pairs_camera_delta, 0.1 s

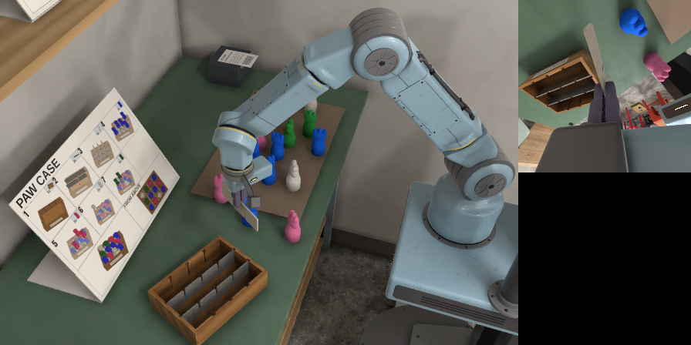R -45 64 1265, 0 73 68, 82 -39 42, 2. Base. Camera 1866, 1 -73 -68

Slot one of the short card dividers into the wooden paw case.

position x=-14 y=+37 z=-37 rotation rx=-0.5 ry=-4.7 rz=-3.7 grip=-2 | base forward=+0 left=+0 turn_left=+0.0
